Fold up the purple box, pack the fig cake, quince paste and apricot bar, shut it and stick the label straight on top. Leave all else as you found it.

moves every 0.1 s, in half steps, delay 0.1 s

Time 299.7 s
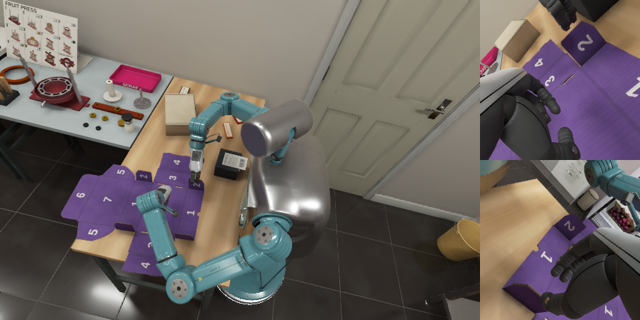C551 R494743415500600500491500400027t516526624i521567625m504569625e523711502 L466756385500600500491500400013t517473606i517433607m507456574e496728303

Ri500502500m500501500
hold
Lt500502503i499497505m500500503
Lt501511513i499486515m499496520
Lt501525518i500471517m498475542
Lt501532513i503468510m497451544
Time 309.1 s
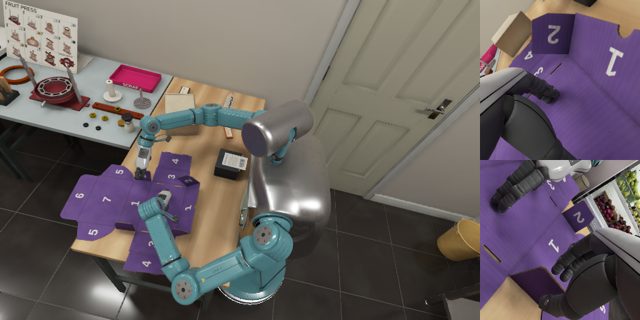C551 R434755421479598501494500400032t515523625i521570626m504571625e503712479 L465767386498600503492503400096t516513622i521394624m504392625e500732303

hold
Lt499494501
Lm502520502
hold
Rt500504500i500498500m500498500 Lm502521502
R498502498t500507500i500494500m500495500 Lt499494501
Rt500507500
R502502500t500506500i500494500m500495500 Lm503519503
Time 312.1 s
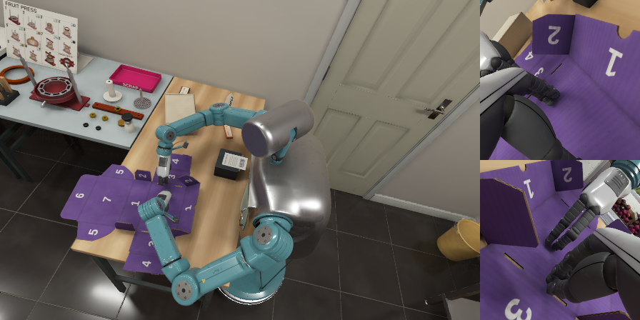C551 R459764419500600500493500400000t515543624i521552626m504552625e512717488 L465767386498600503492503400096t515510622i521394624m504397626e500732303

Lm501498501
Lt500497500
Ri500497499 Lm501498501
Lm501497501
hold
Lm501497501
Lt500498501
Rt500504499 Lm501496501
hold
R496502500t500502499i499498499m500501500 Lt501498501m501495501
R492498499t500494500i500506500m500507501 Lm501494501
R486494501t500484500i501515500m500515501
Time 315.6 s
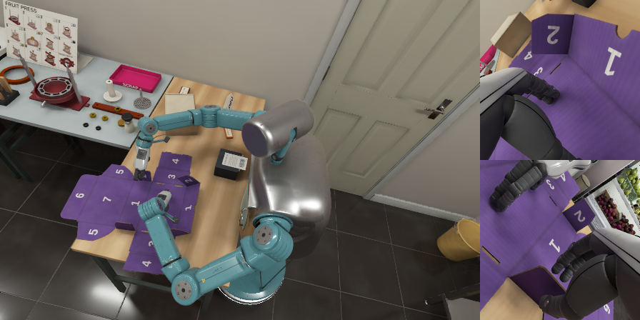C551 R434756420483599501493500400031t515524624i521571625m504569625e502712477 L465767385498600503491503400096t515510622i521394624m504392625e500732303

Rm500495500 Lm500497500
Rt500503500i500497500m500495500
Rt500503500m500495500 Lt503498500m500501500
Rt500503500i500497500m500495500 Lm500503501
Rt500503500i500497500m500495500 Lm500504502
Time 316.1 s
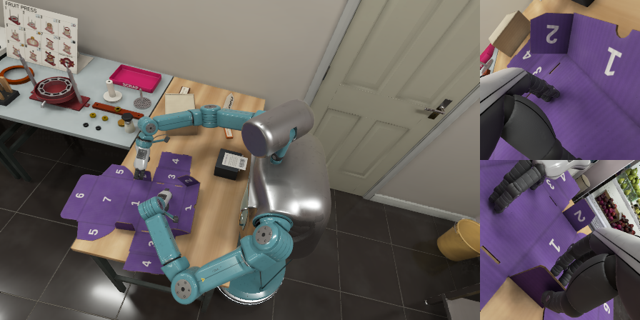C551 R433756420483599501493500400019t515530624i521566625m504561625e502712477 L465767386498600501491501400096t515510622i521394624m504387624e499732303

Rt500503500i500497500m500495500 Lm500506502
Rt500503501i500497501m500495500 Lm501507503
Rt500503501i500497501m500495500 Lm501509503
Rt500504500i500496500m500495500 Lm501510503
Rt500506500i500494500 Lt503497501m501511503
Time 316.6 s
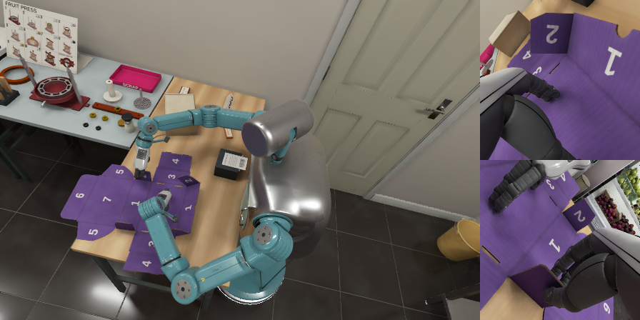C551 R433756420483599501493500400009t516533625i521562626m504554626e502712477 L465767386498600502491501400096t515511622i521394624m504387624e499732303

Rt499507500i500494500 Lm501512503
Rt500501500i500494500 Lm501513503
Ri500493499 Lm501514503
Rt501514495i499493497m501494497 Lm501515503
Rt503529488i498486493m501490495 Lm501515503
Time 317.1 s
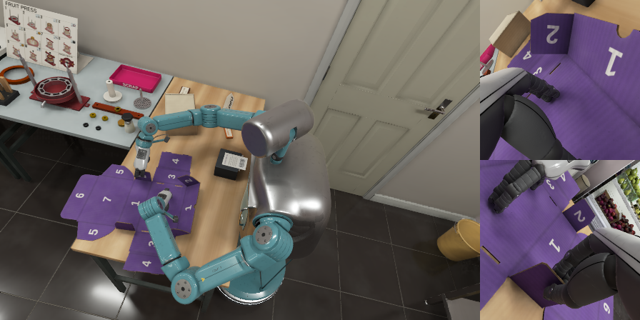C551 R433756420483599501493500400001t515536625i521552625m504552626e502712477 L465767386498600502491502400096t515512622i521394624m504389624e499732303

Rt505540479i498480488m501486492 Lm501516503
Rt505539478i499478487m501485491 Lm501517503
Rt505538479 L503534490m501518503
Ri499479488 Lt503496501m501519504
Lm501520504
hold
Lm501521503
Lm501522503
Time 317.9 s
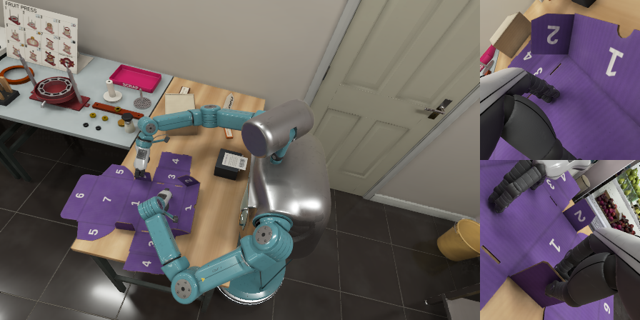C551 R433756420483599501493500400000t515540624i520551624m504552626e502712477 L465767386498600503491503400096t516513622i521394624m504390625e499732303

hold
Lm501523503
Lm501524502
Lt502495501
Lm500524502
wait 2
Lm500518502
Lt501495501m500517503
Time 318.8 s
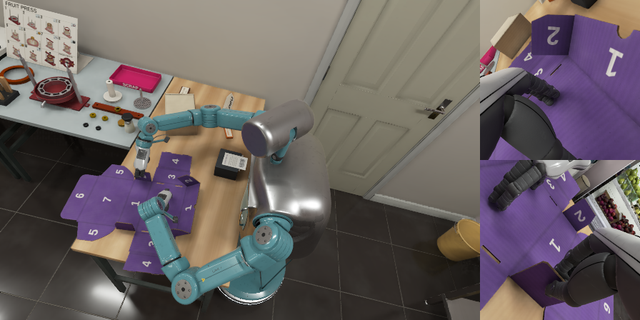C551 R433756420483599501493500400000t515540624i520551624m504552626e502712477 L465767386498600503490503401096t516513622i521394624m504397625e500732303

L503536490m500515503
Lm500514503
Lm500513503
Lm500512502
Lm500511502
Ri499480489m501484490 Lm500510502
Lm500509502
hold
Lm500508502
Lt500496500m500507502
R502498500 Lm500506502
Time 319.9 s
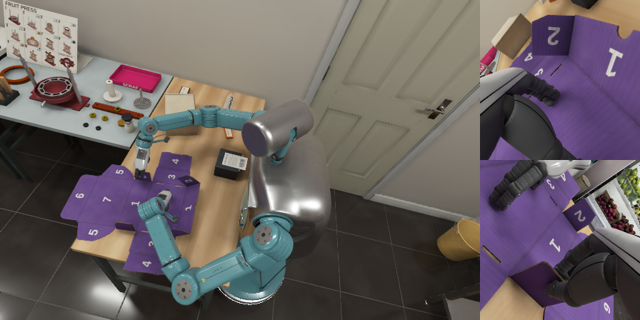C551 R434756420483599501493500400000t515540624i520551624m504552626e502712477 L465767386498600504490504401096t516512622i521394624m504398626e500732303

R508496501 Lm500505502
R518492500498500496500 Lt500496501m500505503
R528488499499500492500 Lm500504503
R536488498499500490500
R541490496499500488500e510494521 Lm498503502
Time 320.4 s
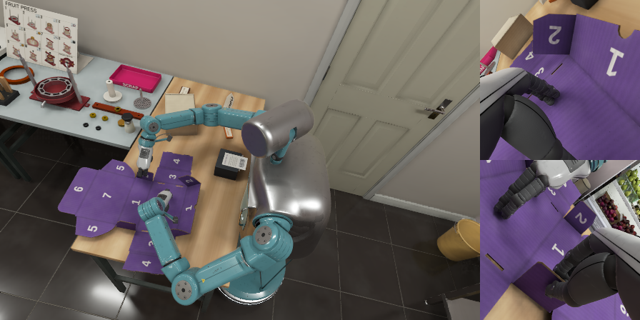C551 R438754420485599501493500400000t515540624i520551624m504551625e503712479 L465767386499600504490504401096t516511622i521394624m506397626e500732303

R543496496499500488500e510494521 Lm497503502
R545502495499500488500
R545510495499500486500 Lm496503501
R545518495499500486500 Lm496502501
R543526496499498488500m501486493 Lt501497500m495502501
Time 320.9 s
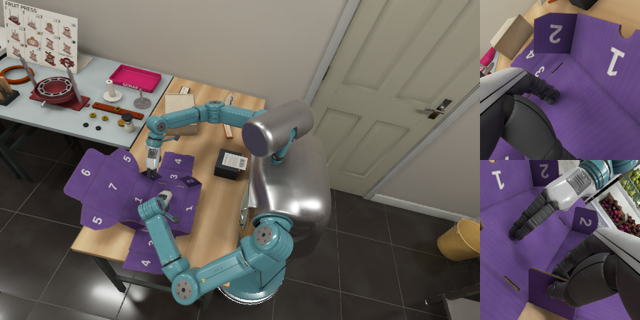C551 R448753419493600501493500400000t513540624i520552624m504550624e506711484 L466767386499600503490503401096t515510622i521394624m507396626e500732303

R540534498499498488500
R534540498499500488500 Lm494502502
R528544499 Lm494502502
R520544500 Lt502498501
R512540501 Lm494501502
